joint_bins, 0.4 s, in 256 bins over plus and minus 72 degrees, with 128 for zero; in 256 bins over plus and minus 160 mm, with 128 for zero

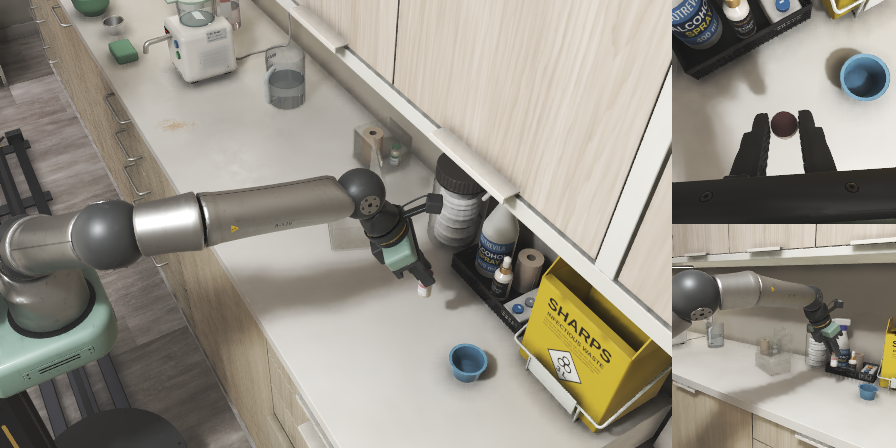R joints 75 52 70 76 -59 53 20, 614 -417 145, 48 -21 -85, -42 -91 -1, 23. Torso joints 531. Base. Camera 77 -1027 1024, 37 62 -69, 86 -50 0

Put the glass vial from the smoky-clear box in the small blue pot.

120 144 127 93 130 138 103 49 129 128 128 128
